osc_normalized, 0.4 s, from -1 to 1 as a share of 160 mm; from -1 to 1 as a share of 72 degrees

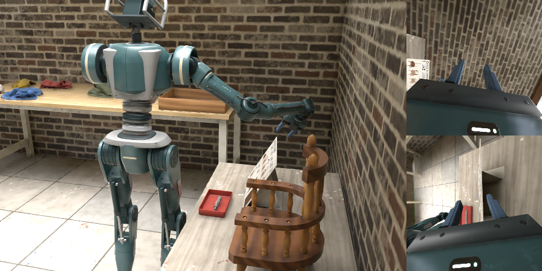R 304 -638 368, 46 48 -75, 22 -88 -43, 56. L 659 -71 628, 29 -96 0, 0 0 100, 44. Base. Camera -1565 -692 965, 92 23 -32, 24 -97 0

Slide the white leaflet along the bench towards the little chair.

[0.004, 0.091, -0.386, 0.023, 0.162, -0.036, -0.02, 0.000, 0.000, 0.000, 0.000, 0.000, 0.000, 0.20, 0.000, 0.000, 0.000]
